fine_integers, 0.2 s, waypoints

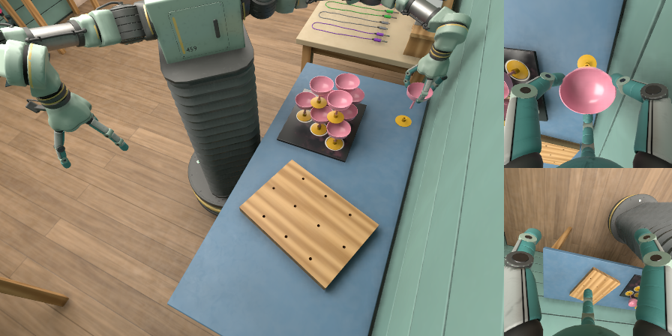R 437 -328 386, 0 0 -100, -57 82 0, 142, tips 0 -82 147, 71 41 147, -71 41 147. L 330 717 163, 0 1 -100, 5 100 1, 76, tips 0 45 146, 40 -23 146, -40 -23 146. Base. Camera 986 -1 952, -54 6 -84, 23 97 -8
43724,-32827,38605,-9430,29960,-10,14210,0,-8183,14668,7070,4081,14674,-7071,4080,14674,32993,71685,16329,-754,-31368,-111,7552,0,4538,14638,3988,-2298,14636,-3971,-2296,14616,0,0,0

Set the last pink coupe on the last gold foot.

43714,-32816,38612,-9427,29955,1,14210,0,-8180,14669,7067,4080,14675,-7068,4078,14675,32996,71599,15053,-757,-31368,-108,6067,0,3260,14437,2274,-1333,14264,-2263,-1327,14242,11,4,-4
